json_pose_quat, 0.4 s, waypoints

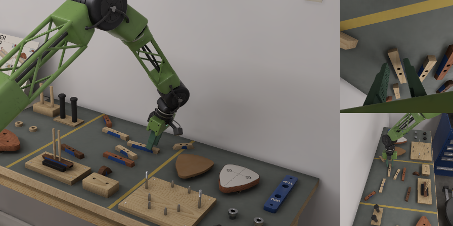R 940 -27 19, -6 30 -95, -99 -17 0, 32. Base. Camera -346 -1028 883, 74 53 -41, 60 -80 4
{"arm": {"position": [0.940, -0.027, 0.019], "rotation": [0.099, -0.756, 0.636, 0.121], "gripper": 0.032}, "base": [0.000, 0.000, 0.000]}

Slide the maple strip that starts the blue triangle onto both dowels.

{"arm": {"position": [0.939, -0.027, 0.004], "rotation": [0.100, -0.755, 0.637, 0.119]}}
